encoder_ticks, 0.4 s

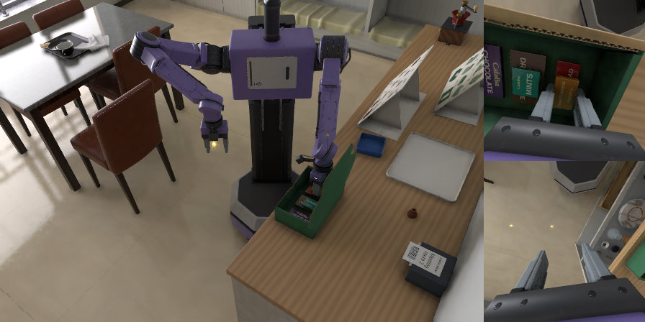R joints 142 51 38 127 -47 -79 80, 404 -212 187, 0 1 -100, 0 100 1, 59. L joints 130 -9 4 103 14 -32 70, 485 180 43, 0 0 -100, -84 54 0, 35. Torso joints 740. Base. Camera 1453 -12 1174, -70 -7 -71, -5 100 -6
3662,2629,2479,3491,1516,1148,2955,59,3528,1944,2097,3215,2205,1688,2844,35,740,0,0,2048

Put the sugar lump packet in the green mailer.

3661,2628,2479,3489,1517,1148,2954,59,3498,1941,2094,3201,2201,1710,2836,25,740,0,0,2048
